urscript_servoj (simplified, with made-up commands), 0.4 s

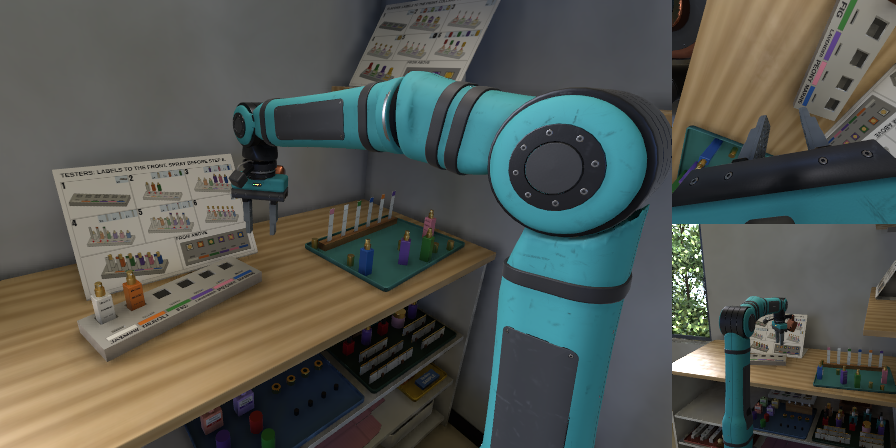R joints -22 2 97 1 81 46, 634 230 171, 0 1 -100, 42 91 1, 42. Camera -93 339 488, 86 -34 -38, -35 -94 5
servoj([-0.3774, 0.0326, 1.6861, 0.0100, 1.4144, 0.8044])
rq_move(158)

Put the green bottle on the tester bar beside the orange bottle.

servoj([-0.1546, -0.0107, 1.7413, -0.0005, 1.4103, 0.2904])
